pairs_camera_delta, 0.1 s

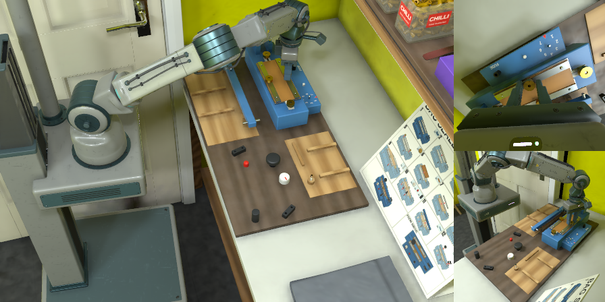R 188 -242 1883, 0 65 76, -12 75 -65, 28. Camera 1383, 0 -65 -76

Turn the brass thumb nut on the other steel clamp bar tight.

position x=+0 y=+0 z=+0 grip=-28
